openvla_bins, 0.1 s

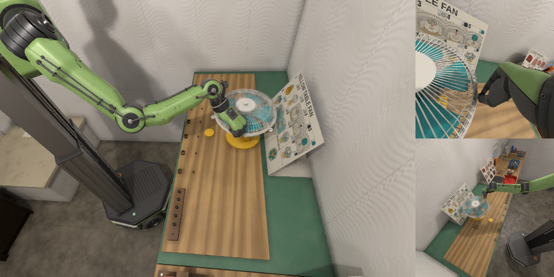R 116 -21 863, 8 59 81, 77 47 -42, 0, tips 15 37 125, 16 58 125, 7 45 62, -10 43 56. Base. Camera 887, -7 -61 -79

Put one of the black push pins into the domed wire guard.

128 128 129 128 127 127 0 128 128 128 128 128 128 128 128 128 128 128 128 128 128 128
